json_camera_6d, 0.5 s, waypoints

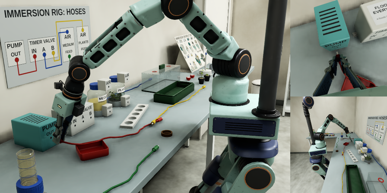R -302 143 1057, -35 82 45, 48 -26 84, 13. Base. Camera 495, -1 -96 -29
{"arm": {"position": [-0.302, 0.143, 1.057], "rotation": [-0.805, -0.511, 0.301, 0.479, -0.260, 0.838], "gripper": 0.013}, "base": [0.000, 0.000, 0.000]}

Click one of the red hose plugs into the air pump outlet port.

{"arm": {"position": [-0.307, 0.141, 1.065], "rotation": [-0.804, -0.512, 0.301, 0.479, -0.258, 0.839], "gripper": 0.000}, "base": [0.000, 0.000, 0.000]}
